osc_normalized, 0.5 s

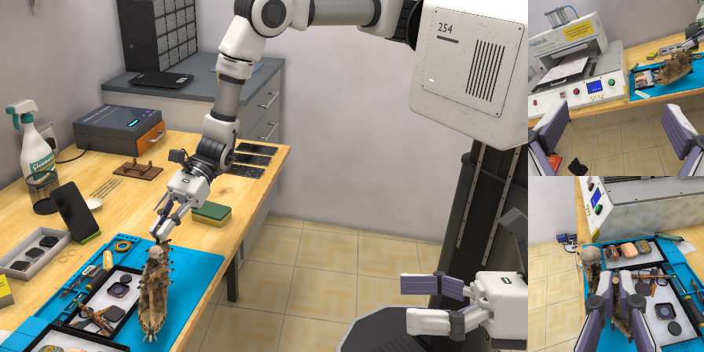R 735 -149 182, 77 50 -40, 55 -84 2, 6. L 583 328 333, 76 -63 -15, -63 -69 -35, 96. Camera 919 599 718, -43 -76 -48, -88 48 1

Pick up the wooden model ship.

[-0.048, 0.265, -0.059, -0.174, -0.401, 0.212, 1.00, 0.000, 0.000, 0.000, 0.000, 0.000, 0.000, -1.00]
